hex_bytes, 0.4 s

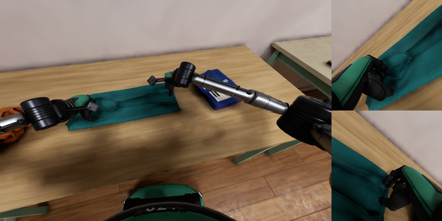R 21 428 433, -2 99 10, -20 -11 97, 33, tips 15 23 125, 21 71 126, 4 71 125, -13 71 122, -28 73 109. L -296 423 288, -2 99 11, 19 11 -98, 33, tips 15 -23 124, 21 -71 125, 4 -71 125, -12 -71 122, -27 -73 109. Base. Camera 461, 1 81 59, 100 -1 0

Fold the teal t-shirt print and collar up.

81475F7958787E87F2A868008008008008008008008008008008008008008008007D184979678B800873A76800800800800800800800800800800800800800800800800800800
